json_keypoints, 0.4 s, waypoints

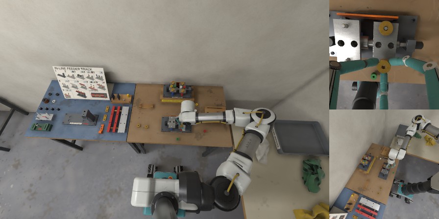R 448 -115 116, 0 0 -100, -45 -89 0, 22, tips 0 -18 199, 15 9 199, -16 8 199. Base. Camera 41 -5 1171, 45 3 -89, 5 -100 0
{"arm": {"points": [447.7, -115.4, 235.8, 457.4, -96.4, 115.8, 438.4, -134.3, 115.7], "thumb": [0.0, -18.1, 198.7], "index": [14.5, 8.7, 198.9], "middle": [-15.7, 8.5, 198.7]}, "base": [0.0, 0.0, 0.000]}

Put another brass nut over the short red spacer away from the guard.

{"arm": {"points": [449.6, -117.4, 230.5, 454.8, -104.0, 110.6, 442.5, -128.5, 110.5], "thumb": [0.0, -8.3, 196.1], "index": [0.5, 0.7, 193.8], "middle": [-2.2, 0.7, 194.3]}, "base": [0.0, -0.1, 0.000]}
